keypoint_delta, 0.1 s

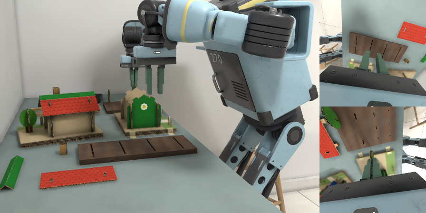R -109 243 1379, 0 100 -1, 96 0 28, 3. L -12 175 903, 1 100 0, -96 1 -28, 20. Base. Camera 361, 0 24 97, 100 -1 0

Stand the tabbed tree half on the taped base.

R520503465506500501497500498 L500500500 B500500500
